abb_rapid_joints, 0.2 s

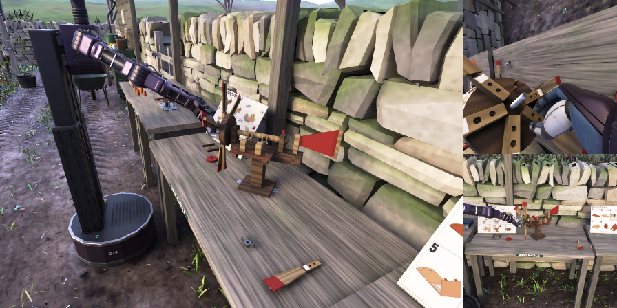R joints 63 44 -95 41 24 -51 -107, 597 -560 210, 71 -70 0, -32 -32 -89, 12, tips 11 24 104, 20 49 105, 4 50 105, -9 36 47, -18 35 43. Torso joints 807. Base. Camera 266 -1545 617, 31 84 -44, 94 -33 3
MoveAbsJ [62.6,43.8,-94.8,41.4,23.5,-51.0,-107.3], vmax, fine, tool0;
g_MoveTo 12.4;
Set_thumb [11.5,24.3,104.1];
Set_index [19.5,48.7,105.0];
Set_middle [4.5,49.8,104.8];
Set_ring [-8.6,35.9,47.3];
Set_little [-18.2,35.2,42.9];
Set_torso [806.9];
Set_base [0.0,0.0,0.0];

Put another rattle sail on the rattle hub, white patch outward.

MoveAbsJ [62.7,41.5,-94.4,35.8,24.9,-48.1,-109.6], vmax, fine, tool0;
g_MoveTo 0.0;
Set_thumb [17.5,61.3,85.1];
Set_index [15.5,26.7,93.0];
Set_middle [3.5,31.8,94.8];
Set_ring [-8.7,36.1,47.2];
Set_little [-17.9,35.2,42.8];
Set_base [0.1,0.0,0.0];
